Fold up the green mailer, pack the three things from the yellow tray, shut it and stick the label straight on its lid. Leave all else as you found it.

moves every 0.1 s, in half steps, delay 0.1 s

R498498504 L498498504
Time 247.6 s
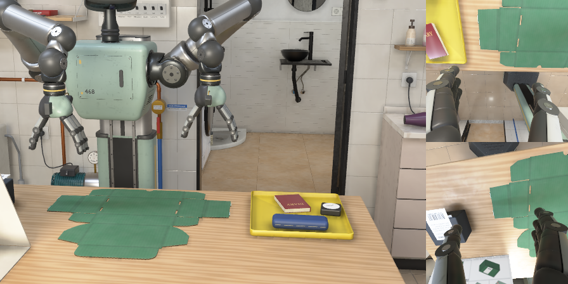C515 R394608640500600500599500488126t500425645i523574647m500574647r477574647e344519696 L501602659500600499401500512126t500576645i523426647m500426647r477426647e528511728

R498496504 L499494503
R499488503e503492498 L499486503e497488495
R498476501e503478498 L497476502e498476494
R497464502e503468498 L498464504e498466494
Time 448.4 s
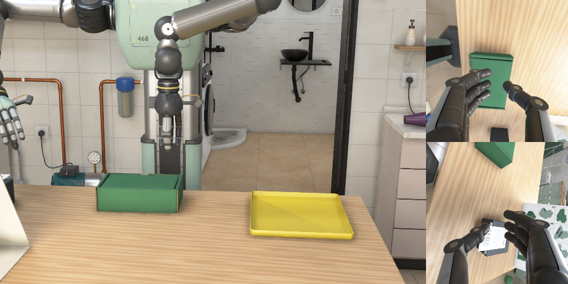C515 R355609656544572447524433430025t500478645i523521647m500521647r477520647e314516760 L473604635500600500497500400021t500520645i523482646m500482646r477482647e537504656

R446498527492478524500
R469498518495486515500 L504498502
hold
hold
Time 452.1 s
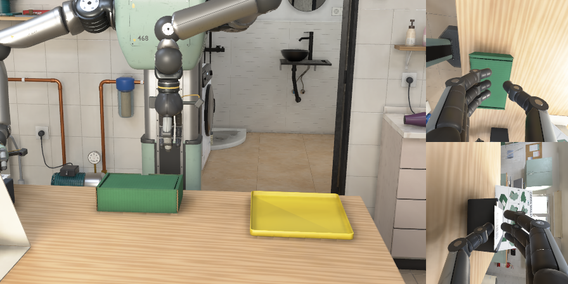C515 R345632648536517408507402484009t500486644i523521647m500513644r477521647e319548735 L473604635500600500497500400021t500520645i523482646m500482646r477482647e538503656

Rt500511497m500493498
Rm500493498
Rt500511497
hold
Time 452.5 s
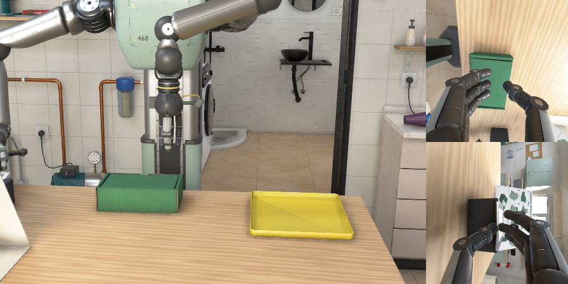C515 R345632648536517408507402484000t500494642i523521647m500509644r477521647e319548735 L473604635500600500497500400021t500520645i523482646m500482646r477482647e538503656

Rt500511496
Rt500512494
Rt500512493
R503496505t500512492
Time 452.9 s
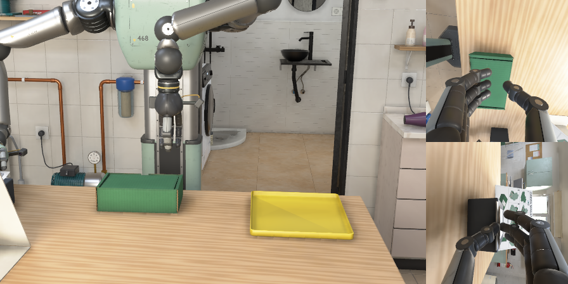C515 R345632648536517408507402484000t500497643i523521647m500511645r477521647e319548735 L473604635500600500497500400021t500520645i523482646m500482646r477482647e538503656

R504486517
R505474530
R504466536t500500499
R504456533t500498499
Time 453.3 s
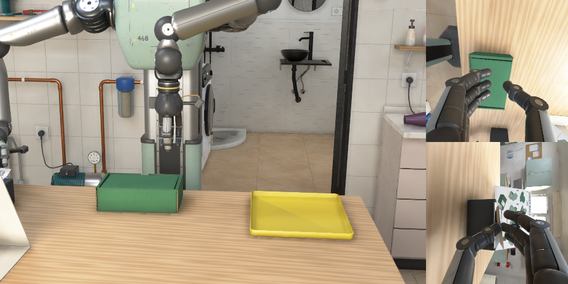C515 R345629651536518408507402484000t500499641i523521647m500512645r477521647e318545737 L473604635500600500497500400021t500520645i523482646m500482646r477482647e538503656

R503432527t500497500
R506410520
R529410515499498498500t500502499
R552424512501498497500t500505498
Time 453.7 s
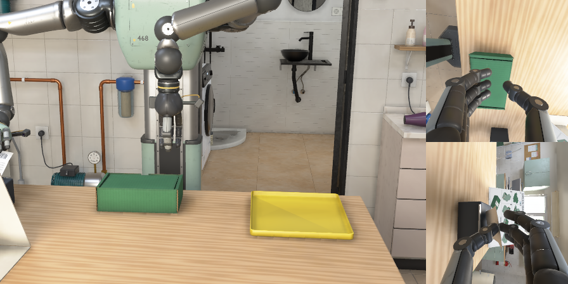C515 R345616657536518408507402484000t500495642i523521647m500509644r477521647e314532746 L473604635500600500497500400021t500520645i523482646m500482646r477482647e538503656

R579454504501498497500
R597482500500498496500
R607496496500500496500
R604500495501500494500
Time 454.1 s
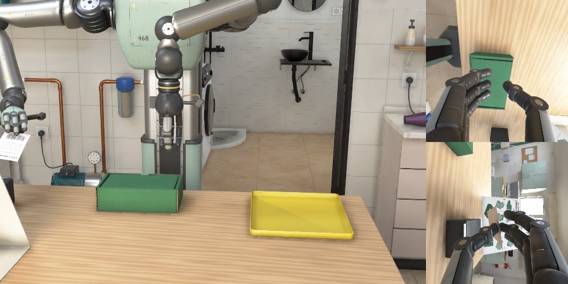C515 R361605658537517409505401484000t500495642i523521647m500509644r477521647e314526751 L473604635500600500497500400021t500520645i523482646m500482646r477482647e538503656

R604498495501498494500
R606496499500498496500
R606496499500500496500e514558451 L502498503500500500500
R608498498501500494500e518564443
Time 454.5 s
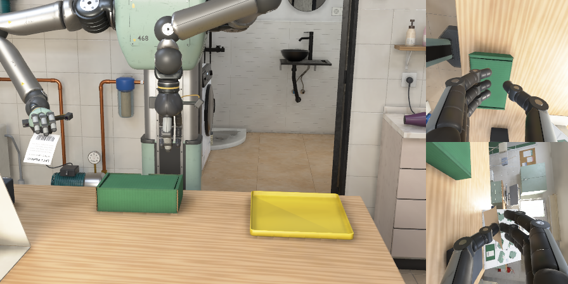C515 R384605656538516409501401483000t500495642i523521647m500509644r477521647e315536744 L473604635500600500497500400021t500520645i523482646m500482646r477482647e537503656

R607498496
R607498496501498497500
R605498497501498494500
R605500497501500494500
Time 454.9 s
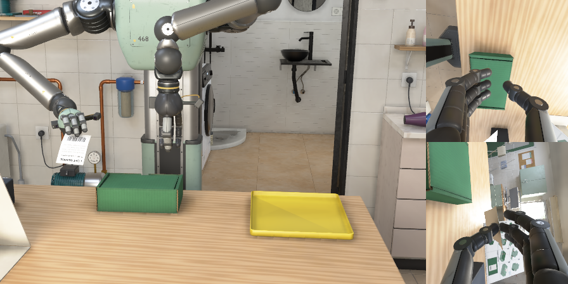C515 R406605655539516409498402482000t500495642i523521647m500509644r477521647e320551732 L473604635500600500497500400021t500520645i523482646m500482646r477482647e537504656

R601506495e560580445
R594512492499500498500e564574447
R588518489e565568456
R583522489e566564465
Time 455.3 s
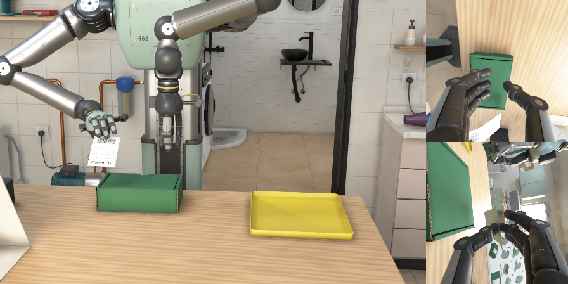C515 R428606653539515409495402482000t500495642i523521647m500509644r477521647e332568721 L473604635500600500497500400021t500520645i523482646m500482646r477482647e537503655

R581524489e568556469
R576522489
R546512494
hold
